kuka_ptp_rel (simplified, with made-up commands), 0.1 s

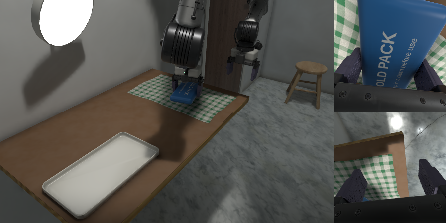R joints -42 12 -67 103 -34 -77 12, -119 16 868, 0 0 -100, -86 51 0, 94. L joints 12 33 -95 110 9 -77 -12, 101 103 823, 0 0 -100, 97 -24 0, 90. Torso joints 568. Base. Camera 66 1076 1308, 10 -85 -52, -99 -12 0

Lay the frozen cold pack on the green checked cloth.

L: PTP_REL {A1 0.74, A2 -2.10, A3 -1.60, A4 -1.57, A5 0.01, A6 0.02, A7 -3.32}
L: GRIP(80.5)
